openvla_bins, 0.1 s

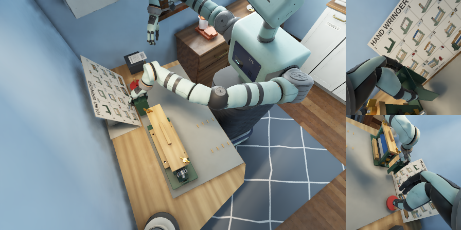R -90 -381 829, 5 45 89, -42 82 -39, 23, tips 13 22 104, 17 58 105, 3 57 105. L -168 -74 827, 6 45 89, 91 -40 14, 59, tips 13 -4 105, 18 -75 106, 3 -76 105. Base. Camera 875, -6 -45 -89

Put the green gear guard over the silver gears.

128 128 128 128 128 128 74 128 128 128 128 128 128 128 128 128 132 122 114 128 128 128 140 128 128 128 128 128 128 128 128 128 128 128 128
